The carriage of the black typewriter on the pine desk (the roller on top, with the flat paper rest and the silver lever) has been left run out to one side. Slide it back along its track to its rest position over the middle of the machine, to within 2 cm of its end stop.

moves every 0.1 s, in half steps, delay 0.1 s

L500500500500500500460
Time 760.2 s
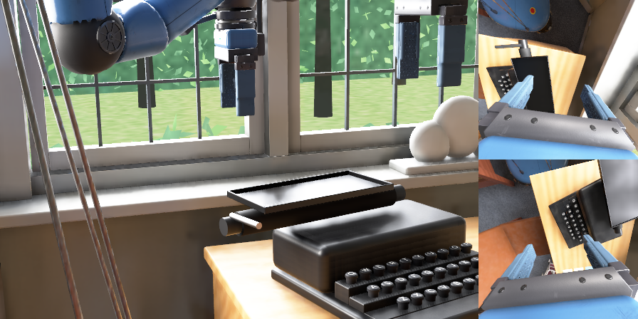C512 R561526477500600500473500596094e513488416 L498543540500600500473500596094e452509480

L498504485500498500460
L495510464501496498460
L492520441503492499500
L491526424503490499500
L491530414503490499460
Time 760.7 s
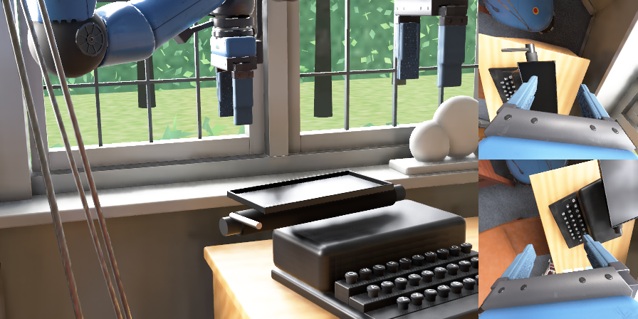C512 R561526477500600500473500596094e513488417 L497547531500600501468499595072e447509474

L489532413504488498460
L490534415504488498460
L490536418502490497464
L490540418500490496500
L490544418499488494500
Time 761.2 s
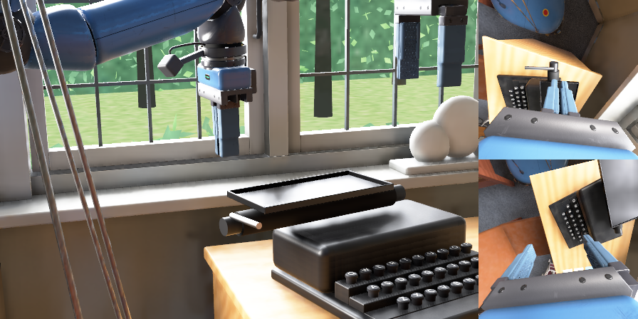C512 R561526477500600500473500596094e513488416 L495556507502600505459496591000e429507461

L493546425499490494500
L494546435499490494500
L496542450499492494500
L497536467499494494500
L499522483
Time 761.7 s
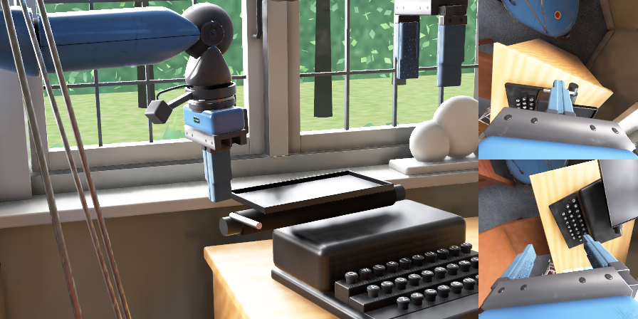C512 R561526477500600500473500596094e513488417 L493569489506600506450498587000e413502464

L500508493
hold
hold
L503520499
L504540500
L508550503
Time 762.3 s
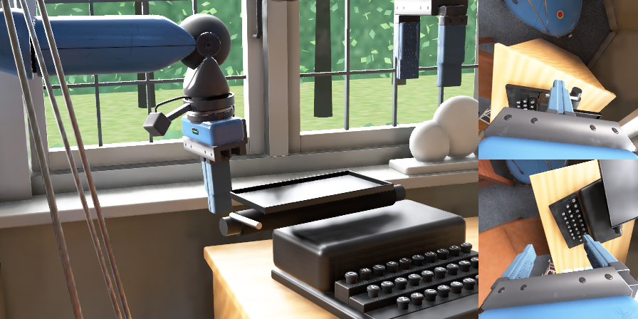C512 R561526477500600500473500596094e513488416 L493573488507600505450499586000e413502465

L515550507
L525536513
L530520516
L532508518
L532502520
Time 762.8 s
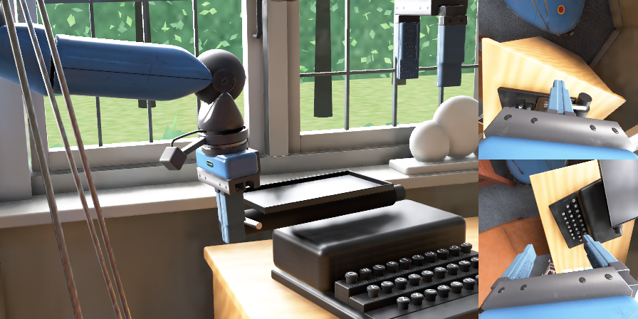C512 R561526477500600500473500596094e513488416 L499583491507600505450499586000e421505466

L536500522
L543498525
L545498526
L545498526
L540498523
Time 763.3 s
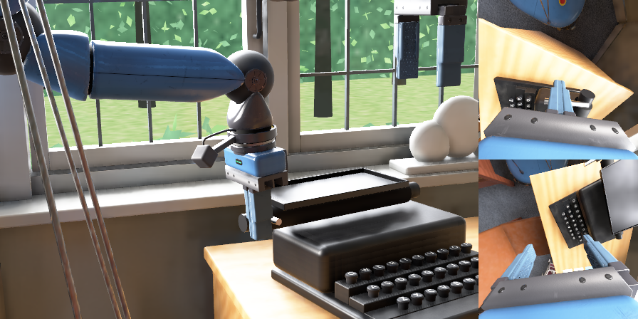C512 R561526477500600500473500596094e513488416 L508583497507600505450499586000e431508468

L532498518
L523500512
L515500510
L508498505
hold
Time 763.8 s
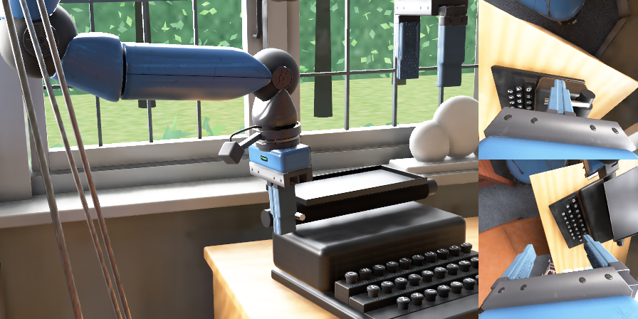C512 R561526477500600500473500596094e513488416 L516583502507600505450499586000e439509471

L500500500
hold
L498498499
L490484494
L480466487500500500540
L475442487500500500540
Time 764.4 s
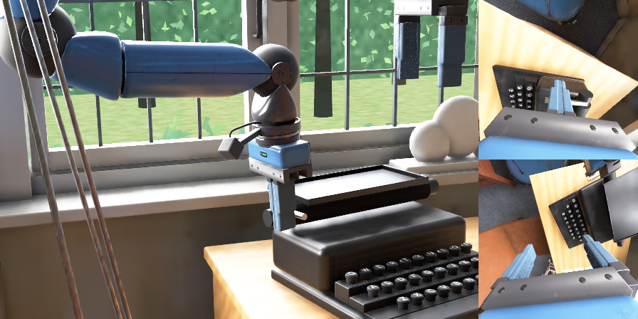C512 R561526477500600500473500596094e513488416 L515580501507600505450499586000e436509470

R498498499 L475424487500500500540
L480414487500500500540
L483414489499500502540
L488432493499500502540
L493454496500500500540
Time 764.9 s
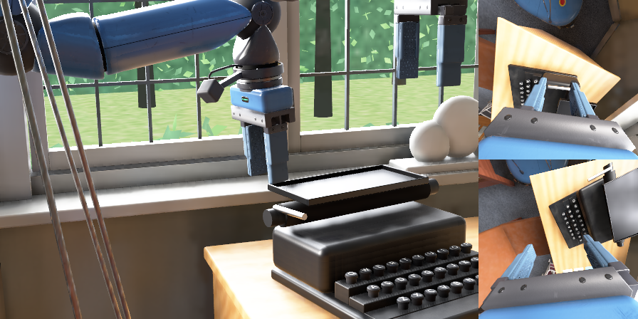C512 R561526477500600500473500596094e513488416 L509560498507600505450499586053e431508468

L497476498500500500533
hold
L500498500
hold
hold
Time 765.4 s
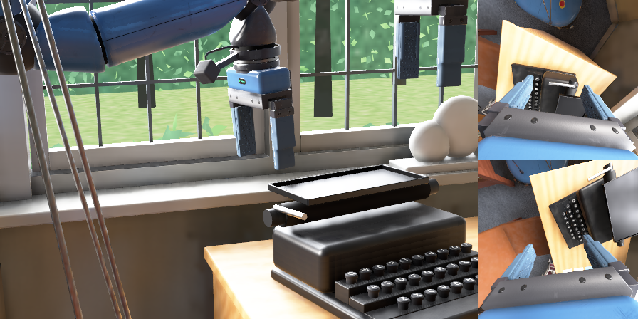C512 R561526477500600500473500596094e513488416 L509555497507600505450499586094e430508468

hold
hold
hold
hold
hold
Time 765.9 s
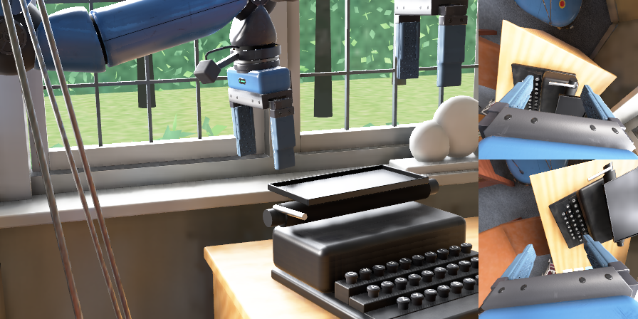C512 R561526477500600500473500596094e513488416 L509555497507600505450499586094e430508468

done
